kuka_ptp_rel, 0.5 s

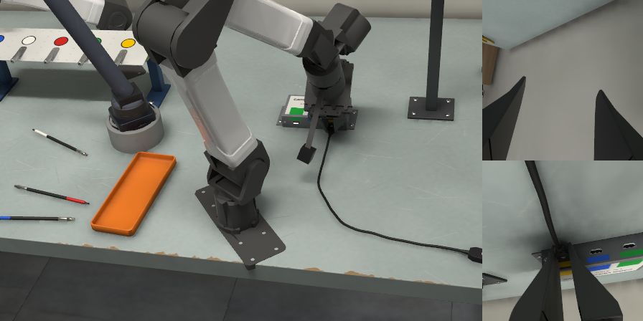R joints 16 -16 147 21 72 -28, 297 -197 815, 36 42 -83, -76 65 0, 13. L joints 9 -60 142 41 87 -1, 265 259 964, 82 -18 -54, 21 98 -1, 75. Camera -234 -1101 1600, 28 73 -63, 89 -44 -11

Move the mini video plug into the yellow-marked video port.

R: PTP_REL {A1 -0.84, A2 -0.15, A3 0.57, A4 -0.41, A5 -1.02, A6 -0.82}
R: GRIP(28.2)
